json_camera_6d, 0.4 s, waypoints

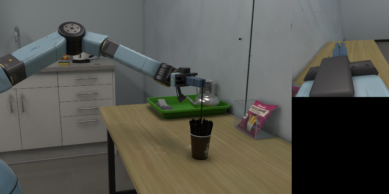R 198 -51 1038, 51 19 -84, -86 11 -50, 5. Camera 1217, 0 -97 -22
{"arm": {"position": [0.198, -0.051, 1.038], "rotation": [-0.001, -0.975, -0.224, -0.860, 0.115, -0.497], "gripper": 0.005}}

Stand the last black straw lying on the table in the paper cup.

{"arm": {"position": [0.198, 0.017, 1.054], "rotation": [0.000, -0.975, -0.224, -0.860, 0.115, -0.497], "gripper": 0.007}}
